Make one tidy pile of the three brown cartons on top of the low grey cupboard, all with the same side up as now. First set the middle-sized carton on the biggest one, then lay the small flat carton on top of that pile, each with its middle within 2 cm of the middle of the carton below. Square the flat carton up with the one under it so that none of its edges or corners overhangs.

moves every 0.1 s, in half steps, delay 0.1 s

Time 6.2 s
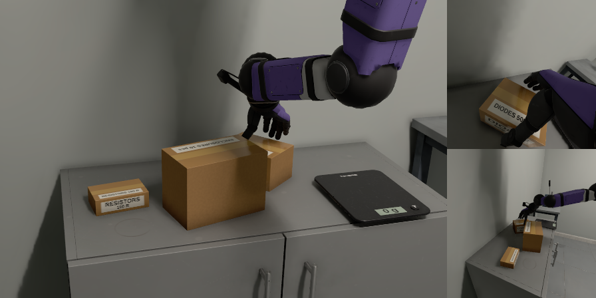C521 R519614555475595518557500582093t515484619i521609616m504610620r487612616l472607595e548548449

Rt500497498i500496502m500497502r500496502l500497502
Rt500496498i500498502m500497503r501500500l500497502
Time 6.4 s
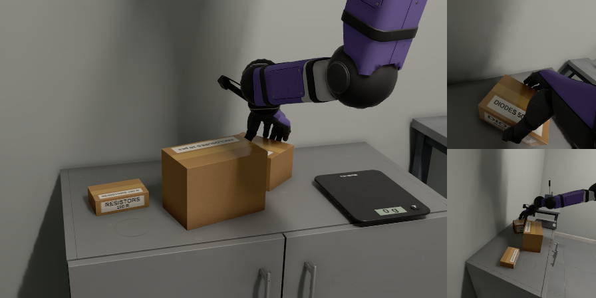C521 R519616555475595518557500582093t515491621i521609615m504611618r487611616l472606595e548548449

Rt500497500i500504498m500497503r500501499
R499502498t500509502i500505497m500490502l500493504
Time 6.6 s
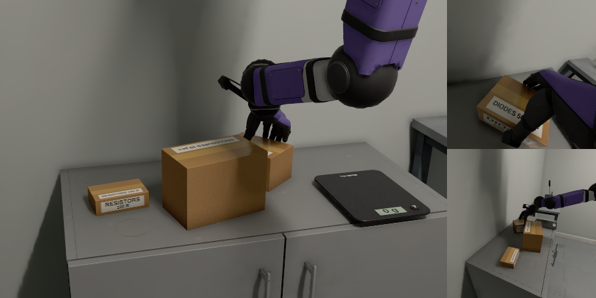C521 R519616555475595518557500582093t515486619i521608617m504609621r488610617l472604597e548548449

Rt500511503m500488502l500493504
Rt500508501i500499500m500501500r500501500l500501500
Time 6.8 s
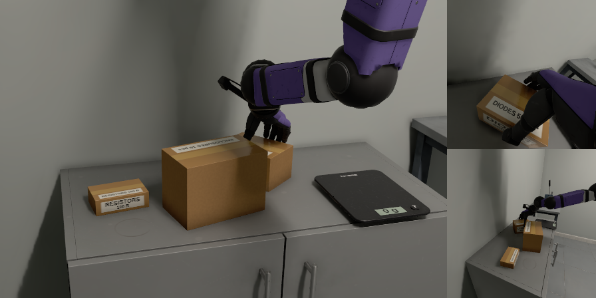C521 R519616555475595518557500582093t515491621i521612614m504605622r487611616l472601598e548548449

Rt500504501i500495502m500501500r500499500l500504498
Rt500516502i500490504m500497501r500498501l500503498
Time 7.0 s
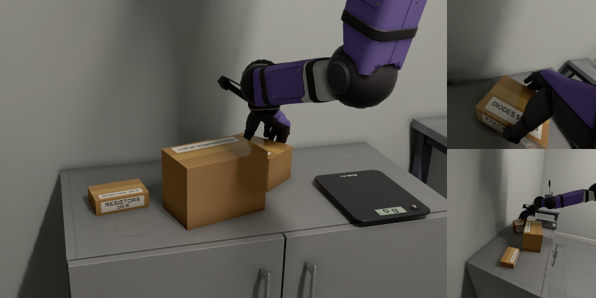C521 R519616554475595518557500582093t515493621i521611614m504605622r487612616l472602598e548548449

Rt500525502i500487504m500492501r500496502l500499501
Rm500491501r500498501
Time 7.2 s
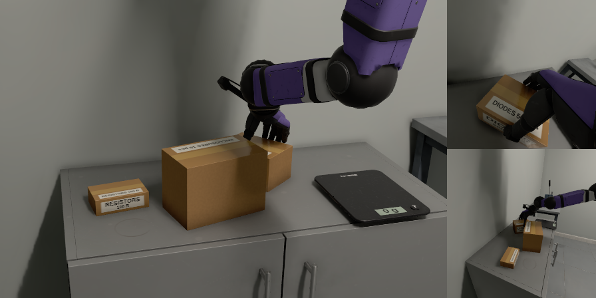C521 R519616554475595518557500582093t515495622i521606616m504606622r487610616l472603597e548548449

Rt501528501i499485505m500486502r500497501l500499500
Rt500527501m500486502r500497501l500499501
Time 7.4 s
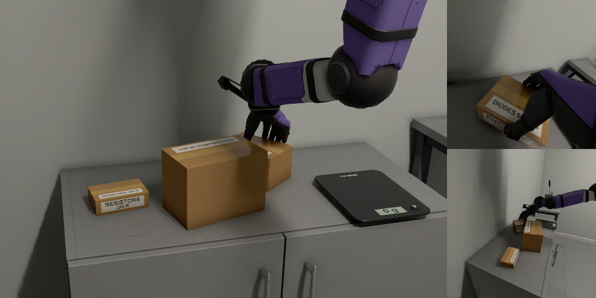C521 R519616555475595518557500582093t516497623i521606617m504605622r487609617l472602598e548548449

Rr500498501l500498501
Rr501500500
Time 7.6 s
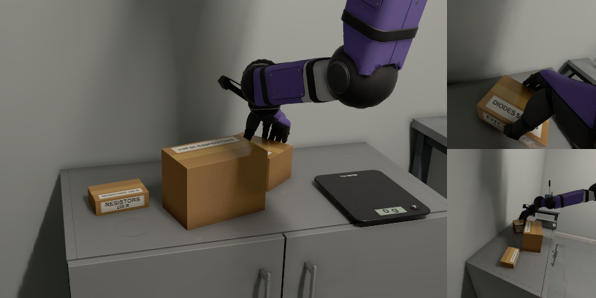C521 R519616555475595518557500582093t516497623i521605618m504604623r487607618l472602598e548548449

R499496498
R499488498t500528500i500488503r500499500l500501499
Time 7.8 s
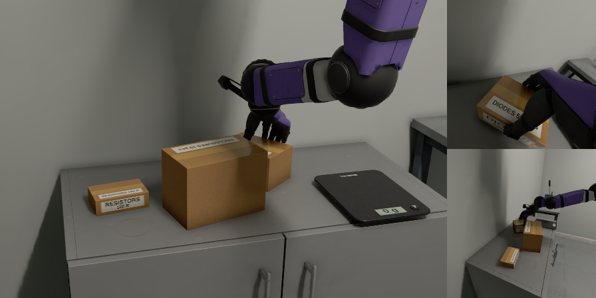C521 R519616555475595518557500582093t516497623i521604618m504604623r488607618l472601599e548548449

R498462501
R500424504
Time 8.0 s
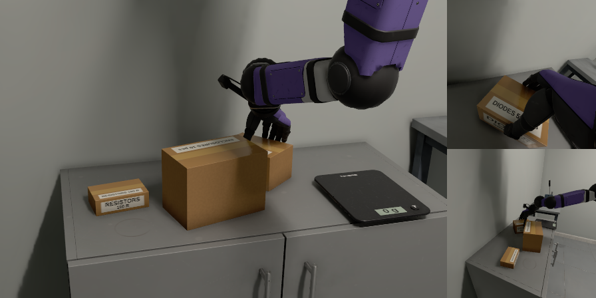C521 R519615554475595517557500582093t515497623i521605618m503604623r488607618l472602598e548548448

R500394504r500496501l500501499
R499382503r500491503
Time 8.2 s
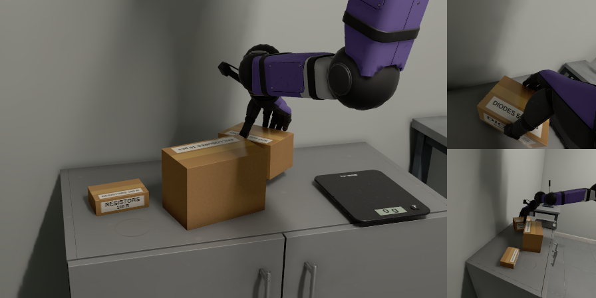C521 R519609554475595518557500582093t515497623i521605618m503604623r488607618l472602598e548548448

R496382500500498500500
R494386496500494500500
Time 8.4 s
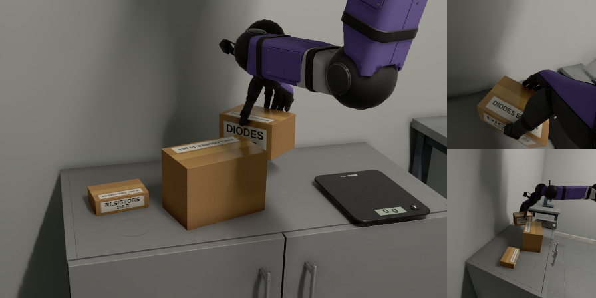C521 R519594554474595518557500582093t515497623i521604618m503604623r488605618l472603597e548548448

R491408484499486498500m501488501r500495502
R482438473499474498500
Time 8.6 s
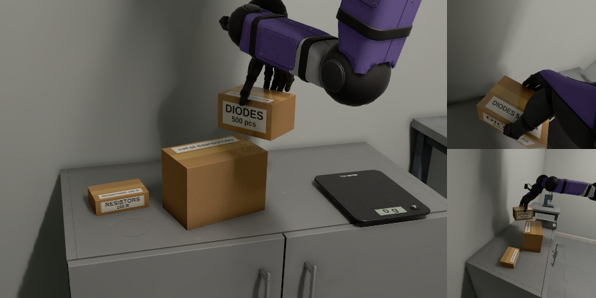C521 R519583553474595517555500584092t516496623i521604618m503603623r488604619l472603597e546548450

R477468460499466498500
R476488454498460501500
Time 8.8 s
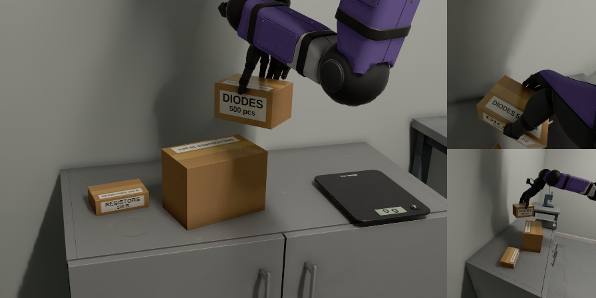C521 R516578550473595514546500589092t516496623i521604618m504603623r488605619l472603597e545548450

R472496453498460501500
R474498453500460500500
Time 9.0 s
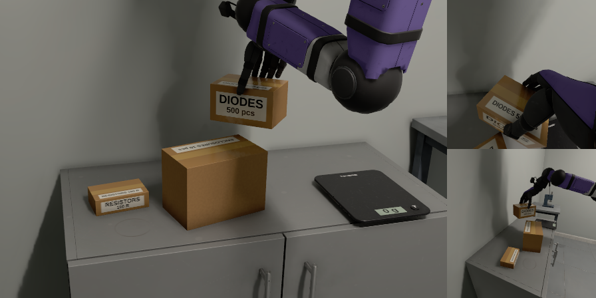C521 R514578546472595511536500593092t516496623i521604618m504603623r488605619l472603597e549549445

R472498455501462502500t498528500i500489503r500495501
R475498456501464502500
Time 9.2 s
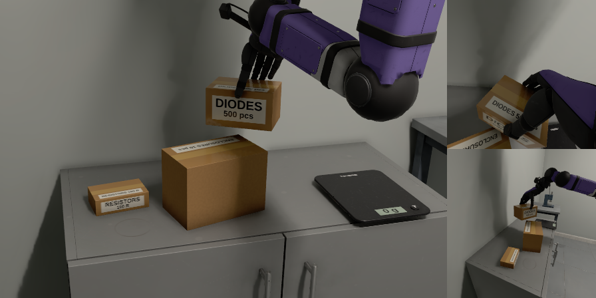C521 R511578540471595506519500598092t516496623i521604618m504603623r488605619l472603597e553550440

R475498461501466502500
R476496463501468502500
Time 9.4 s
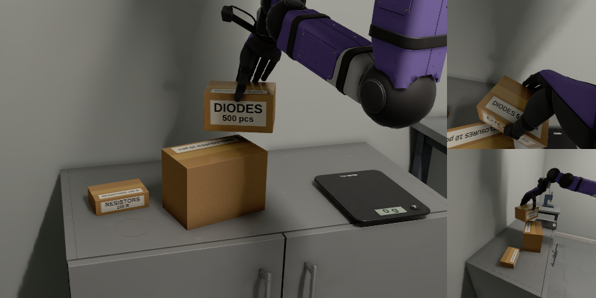C521 R509578536470595502507500600092t515496623i521604618m504603623r488605619l472603597e557550434

R478498464499470503500
R476498463499470503500
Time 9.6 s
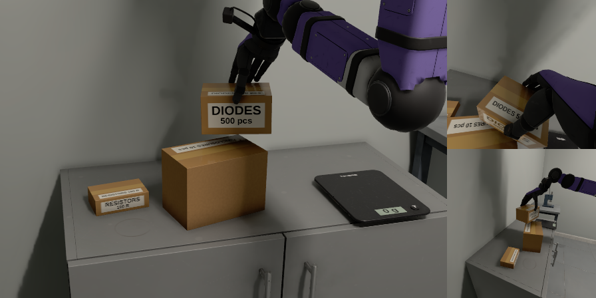C521 R506578532470595499496499600092t515496623i521604618m504603623r488605619l472603597e559550431

R475498461499468503500
R474498459499466503500i501490502r500494502
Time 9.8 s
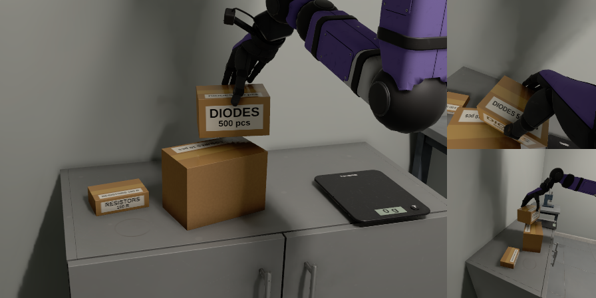C521 R504578528470595496485500599092t515496623i521604618m504603623r488605619l472603597e559550430

R473498457498464501500
R471502456498462501500
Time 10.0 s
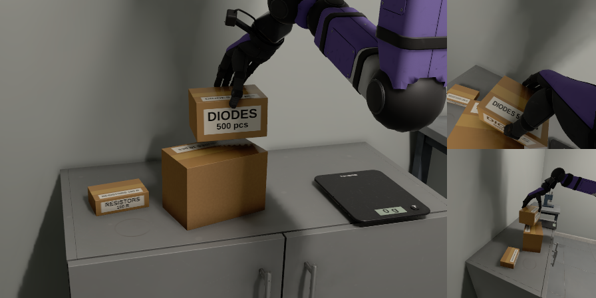C521 R502577524471595492473499596092t515496623i521604618m504603623r488605619l472603597e559550431

R471508456498460501500
R473514457499462503500
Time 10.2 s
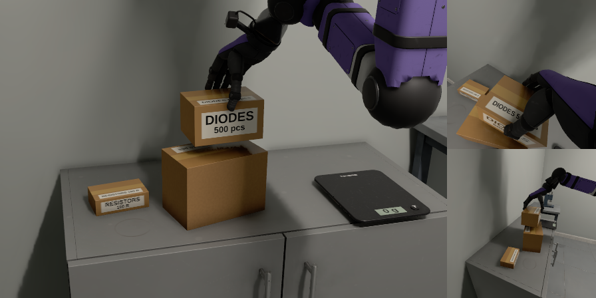C521 R499578519473595489461500592092t515496623i521604618m504603623r488605619l472603597e558550434

R480516467498472501500
R488518481498484501500
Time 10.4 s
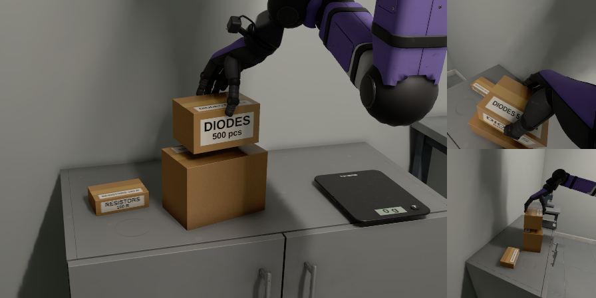C521 R496579514474595485449499586092t515496623i521604618m504603623r488605619l472603597e558550436

R493510494
hold
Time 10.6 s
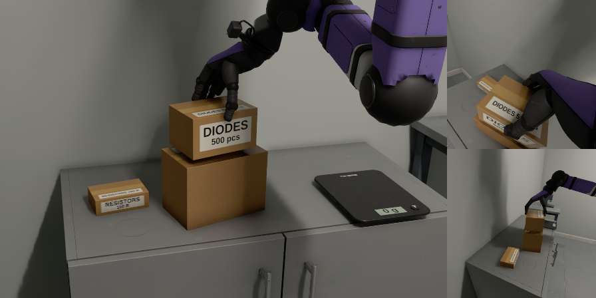C521 R496581513475595484445500584092t515496623i521604618m504603623r488605619l472603597e558550436

R498498501
hold
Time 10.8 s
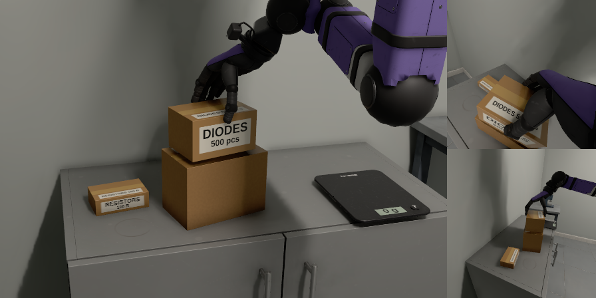C521 R495581513475595483445500584092t515496623i521604618m504603623r488605619l472603597e558550436

hold
R505502507
